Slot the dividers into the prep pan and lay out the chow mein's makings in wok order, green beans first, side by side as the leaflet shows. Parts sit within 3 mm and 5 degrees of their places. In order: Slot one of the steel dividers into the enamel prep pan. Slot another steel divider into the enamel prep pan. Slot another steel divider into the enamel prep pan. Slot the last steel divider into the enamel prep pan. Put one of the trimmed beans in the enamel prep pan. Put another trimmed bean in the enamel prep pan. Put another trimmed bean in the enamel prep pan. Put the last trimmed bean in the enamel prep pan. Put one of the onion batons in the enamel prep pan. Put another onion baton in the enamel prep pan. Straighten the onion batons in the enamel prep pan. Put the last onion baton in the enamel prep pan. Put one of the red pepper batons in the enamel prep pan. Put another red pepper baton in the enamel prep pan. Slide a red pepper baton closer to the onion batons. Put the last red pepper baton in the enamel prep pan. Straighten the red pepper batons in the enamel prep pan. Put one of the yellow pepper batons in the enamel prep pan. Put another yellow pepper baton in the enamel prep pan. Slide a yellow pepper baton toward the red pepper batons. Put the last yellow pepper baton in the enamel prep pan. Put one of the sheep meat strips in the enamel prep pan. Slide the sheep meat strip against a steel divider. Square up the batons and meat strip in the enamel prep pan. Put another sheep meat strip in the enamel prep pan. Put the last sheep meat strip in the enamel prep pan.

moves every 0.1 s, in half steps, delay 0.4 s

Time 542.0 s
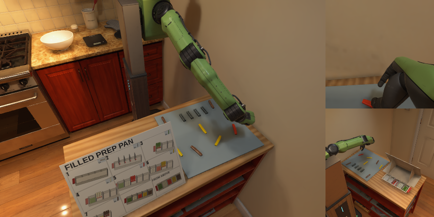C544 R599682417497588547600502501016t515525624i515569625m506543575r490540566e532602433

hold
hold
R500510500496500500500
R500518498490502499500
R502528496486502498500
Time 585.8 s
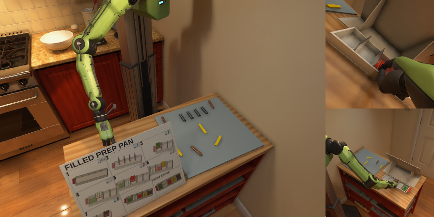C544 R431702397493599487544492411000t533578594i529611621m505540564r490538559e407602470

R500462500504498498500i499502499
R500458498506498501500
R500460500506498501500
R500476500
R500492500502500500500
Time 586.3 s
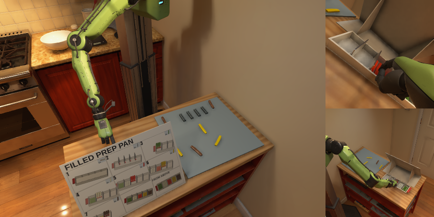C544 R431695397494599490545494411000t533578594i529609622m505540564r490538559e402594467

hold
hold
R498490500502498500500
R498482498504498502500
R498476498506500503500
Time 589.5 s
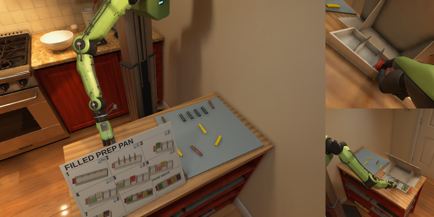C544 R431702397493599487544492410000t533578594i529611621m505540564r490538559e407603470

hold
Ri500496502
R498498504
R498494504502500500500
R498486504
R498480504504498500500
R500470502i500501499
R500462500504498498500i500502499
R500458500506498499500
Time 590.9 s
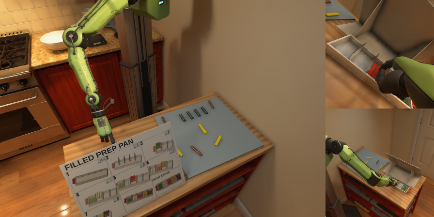C544 R431691397494599492545496411000t533578594i529610622m505540564r490538559e400589464

hold
Rt500494508i498500500
Rt497472524i493499501m500501503r500500501
Rt491443531i491497502m501502507r500501504
Rt485422521i490496502m501501507
Rt485438508i492497501m501501506r500501504
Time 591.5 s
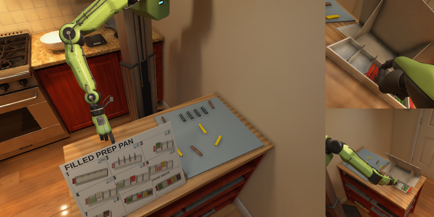C544 R431690397493600493545497411000t533577596i529610622m505540564r490538559e400587463

Rt490460497m500502504r500502504
Ri498499500m500502503
hold
hold
R498488498502500500500t500511501i500487502
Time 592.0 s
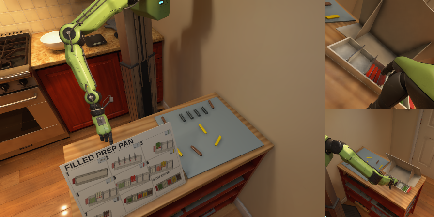C544 R431690397493600493545497411065t517494625i515606623m506542573r490539564e400587463

R496476496504500502500t500517502i500482502
R500466496506500505500t500515501i500484501
R509462495508504505500t500512500i500488500
R518464486502516504500t500511500i500489500
R525470479494526503500t500513500i500488500
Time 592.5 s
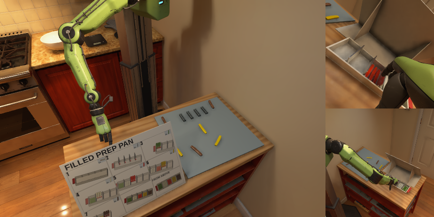C544 R430688396493600495545498411056t515497624i515594626m506544574r490540566e400583461

R525476477488532501500t500512500i500488500
R523480478486532498500t500510500i500493500
R520484482486532498500t500508500i500495500
R520484484488532497500t500501499i500495499
R520486486489532495500t501514496i502481495m500500498r500500498
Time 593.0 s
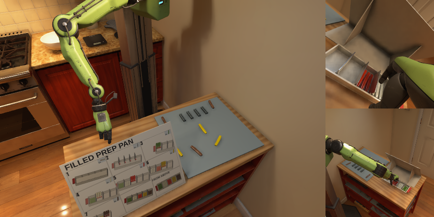C544 R435679392489599494529498404028t515516625i515575626m506544574r490540566e401575453

R519486488489532493500t500503499i500496499m500500499r499500500
R519486490489532493500t501515497i502489497m500500498r500500498
R519486488491532493500t499495502i499509503m500500501r500500501
R519486490491532491500
R519486492491534491500t499492502
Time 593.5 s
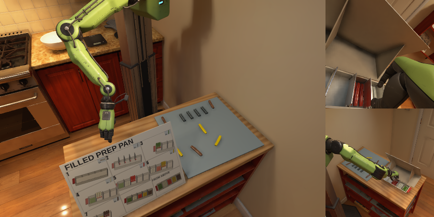C544 R440675388490599486498486401007t516529622i516560623m506544573r490540565e402582456

R519486494493534491500r500500501
R521486494493532491500
R521486494493532489500
R521486496493532489500
R520484498495532491500
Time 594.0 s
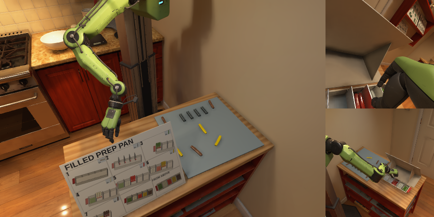C544 R445672385493598481469480407015t515525624i516568626m506544574r490540566e405590458

R520484498495532491500
R522486498495532489500
R524486501495534489500
R524486501497534490500
R526486503497532490500
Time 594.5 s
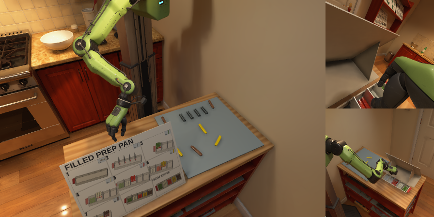C544 R451667384496597477438480424016t515525624i516568626m506544574r490540566e414601459

R528486503499532490500
R528484505499532490500
R528484505499532490500
R526486505501528492500
R524488505501524494500
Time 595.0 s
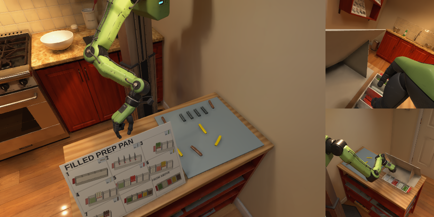C544 R458664385499597475416486448016t515525624i516568626m506544574r490540566e425609458

R520490504501520494500
R516492504500514496500
R510494503500510498500
R506498503
hold
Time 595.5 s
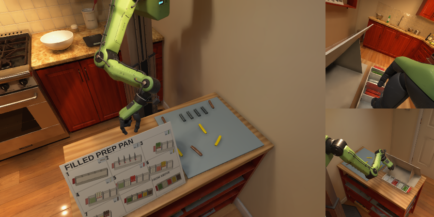C544 R465660386500597475405493471016t515525624i516568626m506544574r490540566e435613455

R500500500500500500500
hold
B500500501
B500500510
B500500526
R502500500 B500500543
R504500500 B500500556
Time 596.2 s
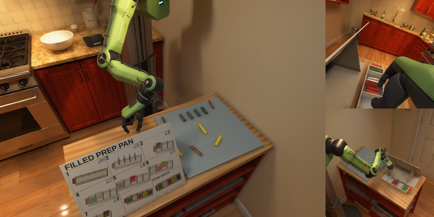C544 R467659386500597476403494476016t515525624i516568626m506544574r490540566e437614455

B500500563
R502498500500498500500 B500500563
B500500556
R500500502500500500500 B500500544
R498500502 B500500529
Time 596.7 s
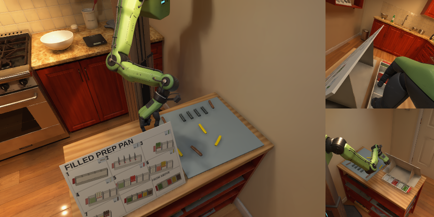C544 R494660387504597476409494460016t515525624i516568626m506544574r490540566e454614450

hold
R496500500
hold
R500500500
hold
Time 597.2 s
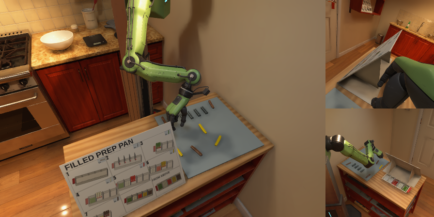C544 R517659391507597477416494447016t515525624i516568626m506544574r490540566e468614447

hold
hold
hold
hold
R500510500e500510500
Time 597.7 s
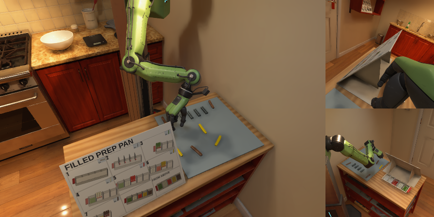C544 R516659390507597477415494447016t515525624i516568626m506544574r490540566e467614447

R500524500e500526500
R500540500e500538500
R500550500e500544502
R502550500e500546502
R502548502e500546502
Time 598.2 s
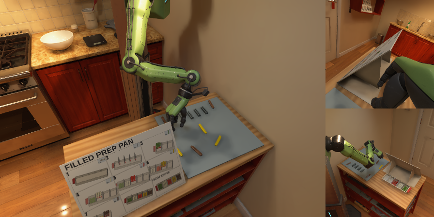C544 R516662390507597477415494447016t515525624i516568626m506544574r490540566e467616447

R502544502e500544500
R500544500e500544500
R500544500e500544500
R502538500e500542498
R502526500e500536496
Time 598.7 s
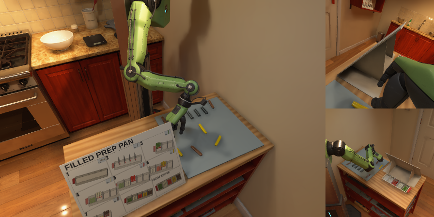C544 R516676391508597477415494447016t515525624i516568626m506544574r490540566e467629447

Re500518498
R500502500
hold
R498502502
hold
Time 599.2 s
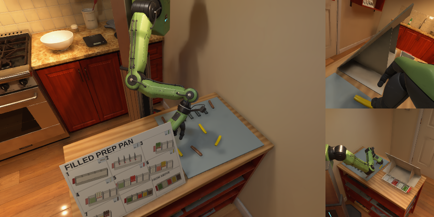C544 R516684390507597477415494447016t515525624i516568626m506544574r490540566e467639447

R500502500
R500510502
R498524504500500498500
R493540505502500496500
R493550505502500496500
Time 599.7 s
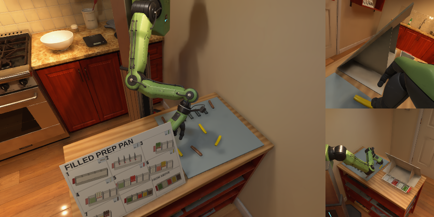C544 R516684390508597477415494447016t515525624i516568626m506544574r490540566e467639447

R496552504504500496500
R496548504504500496500
R498536502504500498500
R500524502504500500500
R502512502
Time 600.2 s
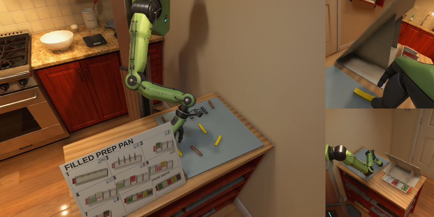C544 R515694391510597479415497447016t515525624i516568626m506544574r490540566e467640450

R500504500
hold
hold
Rt500505500i500494499
hold
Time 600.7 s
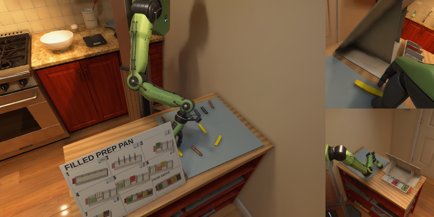C544 R515701392511598482415500447015t515526624i516568626m506544574r490540566e468642452

Ri500495500
Rt500505500i500497500
Ri500497500
Rt500505500i500495500
Rt500506499
Rt500506499i500496500
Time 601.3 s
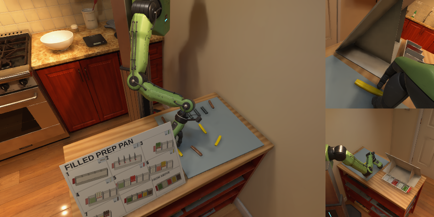C544 R515701392511598482415500447010t515528624i516563625m506544574r490540566e468643452

Rt500506500i501495500
Ri501495500
Rt500501500i500499500
Rt500505498i500495498m500500499r500500499
Rt500507497i501493497m500500497r500500497
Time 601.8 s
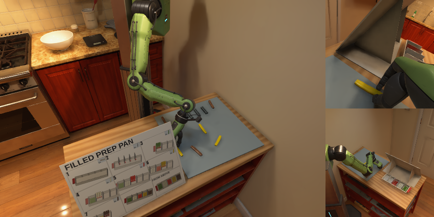C544 R515701392511598482415500447002t515533624i516558626m506544574r490540566e468643452

Rt500510497i501492497
R496496500t500509498i501493498m500500497r500500497
R496484500498500502500m500500497r500500497
R498466498496500502500t501507498i501494498m500500497
R500448500494500503500t501505499i501495499m500500497r500500497
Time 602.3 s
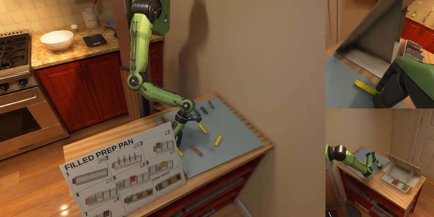C544 R515701392511598482415500447001t515534624i516555625m506544572r490540564e468643452

R501436510492496503500r500501498
R504426523490490503500r500501499
R506430539492482501500
R506444555496476502500
R507456567498470500500t502506498i501494497
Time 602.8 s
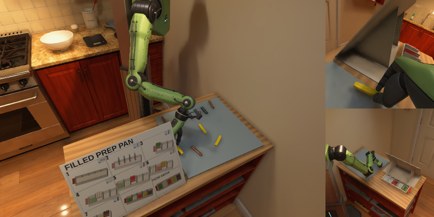C544 R515692392510597479416497447000t515535625i516556626m506544568r490540560e465640449

R506460571500468498500t502507498i501493497
R506462571500468498500t501509497i501491497m500500499r500501499
R504464569500470498500m500501498
R502466569502470498500r500501498
R501468566502472496500
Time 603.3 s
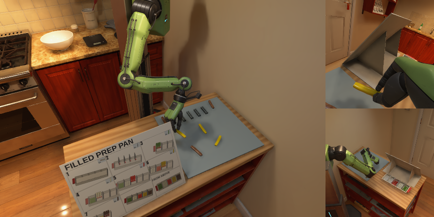C544 R516676406515596476429493430000t515534625i516556626m507544567r490541560e454637449

R499470560502476496500m500500499
R500474552502480496500
R500480540502484498500t501508498i501492497
R499486528502490498500t501507499i501493498
R500494518502494498500t502506499i501494499m500499501r500499501
